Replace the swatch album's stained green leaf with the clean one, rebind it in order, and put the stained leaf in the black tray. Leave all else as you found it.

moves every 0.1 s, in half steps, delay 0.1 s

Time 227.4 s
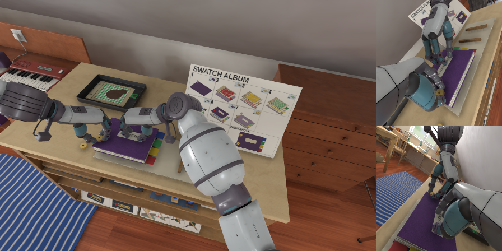C550 R459639352471596507407470524025t521536653i530581654m506581654e545613245 L427641348499600500415499447015t522459653i534424654m508424654e298545333

Rt500497501 L498502501499550498500e503462493
L498504501499544498500e515450498
L498502501497542499500
L499502503497544499500e507498503
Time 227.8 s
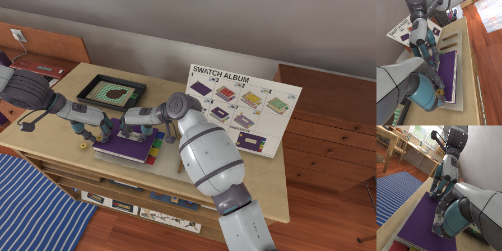C550 R459639352471595507408470524025t521536653i530581654m506581654e545613245 L427641348500600501402500479015t522459653i534424654m508424654e300536332

Rt500496501 L499502503498544501500e492544505
L499502503498546501500t500488497m501505499e486576508
L499502503497548499500e489578509
L499502503499546498500
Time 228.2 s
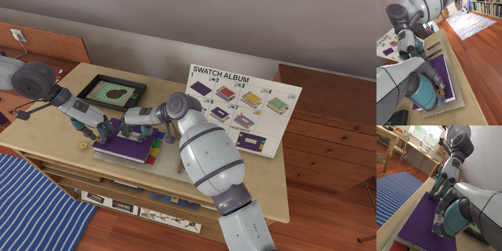C550 R459639352471596507408470524026t521535654i530581654m506581654e545613245 L427641349500600500402500518015t521460653i534425654m509424654e298548333

Rt500497500 L500502500500552500500
L501502502498566501500
L502502503498576501500
Rt501496501 L502502503498586501500e570526532
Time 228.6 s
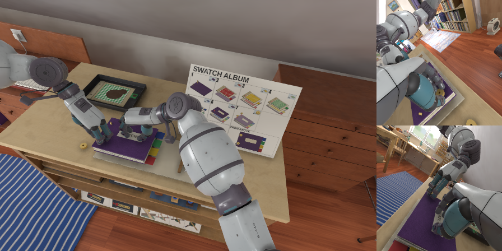C550 R459639352471596507407471524026t521535653i530581654m506581654e545613245 L427641349501600501423500564015t521459653i534425654m509423655e304558337

L502502503499596503500
L502502503499604503500e603508537
R500508500 L502502503500604504500t502490497i498506498
L504500502500572504500t501495499i499503499m500503499e579496521
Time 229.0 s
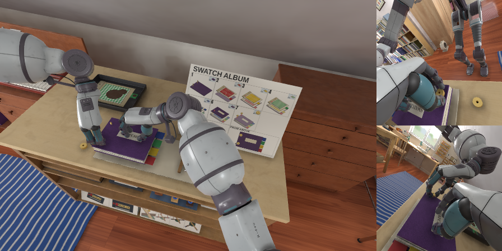C550 R459639352471596507407470524025t522535653i530581654m506581654e545613246 L427641349502600500480500598015t521459653i534425654m509423655e324561344

Rt500495501 Lt500501500i500499500m500499500
L499500503500474504500
L499502503502424503500e436498484
L498502501501398502500t499500500i500499500m500499500e401490470
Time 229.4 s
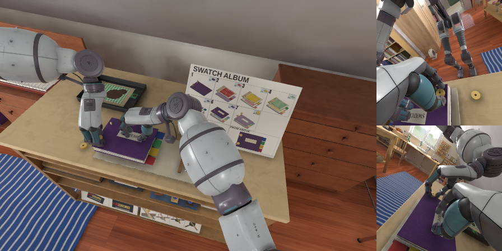C550 R459639352471595507408470524026t522535653i530581654m506581654e545613246 L428642349500600500467500594019t521461653i534422655m509422655e321561344

L498500501502392499500t500502500i500499500m500498500
L501498502501400497500t500506500i500494500m500494500e408478463
L499500498500412496500t501507500i499494500m500495500
L500498500501420497500t501505500i499496500m500497500e444464471
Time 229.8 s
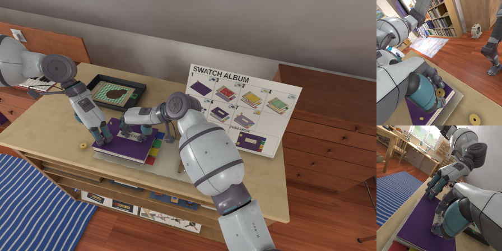C550 R459639352471596507408470524026t521535653i530581654m506581654e545613246 L428642349499600500412499547028t521466653i534418655m509417655e303556337

L500500500501432497500t500501500
L500500500502444496500t500499500i500501500
L500500500503450498500e484458486
L500500500502452499500
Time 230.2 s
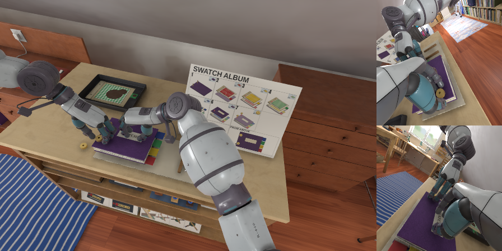C550 R459639352471596507407470524026t521535653i530581654m506581654e545613246 L428642349499600500400499503030t521467653i534417655m509417655e298548333

L501498497502452499500e485492491
L501500497502450499500e477528493
L498500501502448499500
L499500503502450499500
